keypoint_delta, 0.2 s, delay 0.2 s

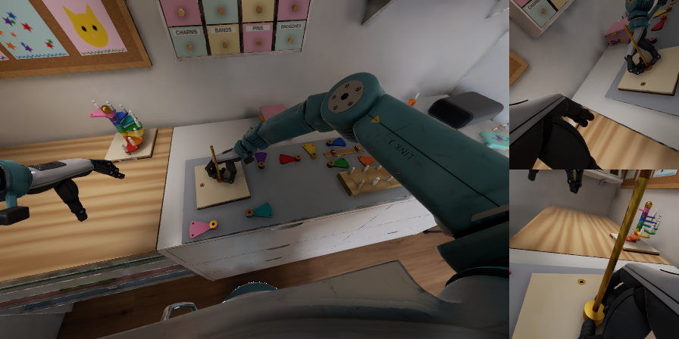R -124 516 351, -19 89 -42, -94 -5 33, 15, tips 17 27 106, 17 69 107, 7 44 73. L -372 366 212, 0 100 0, -22 0 -98, 96, tips 15 12 123, 21 -106 124, 4 -106 125. Base. Head -12 52. Camera 537, 0 79 62, 100 0 0

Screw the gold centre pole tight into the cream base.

R524503473431500537465500565t500504498i501495498m500500498 L500500500 B500500500 E500500
